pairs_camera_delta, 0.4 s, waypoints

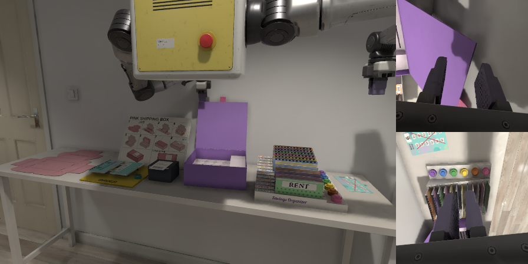R 660 -150 852, 4 98 19, -14 20 -97, 12. L 29 -197 1304, 8 82 57, 17 -57 80, 40. Base. Camera 1253, 0 -98 -20

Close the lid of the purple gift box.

R: position x=+17 y=-15 z=-1 rotation rx=-0.1 ry=-0.1 rz=-0.3 | L: position x=+0 y=+0 z=+0 | base forward=+0 left=+1 turn_left=+0.0
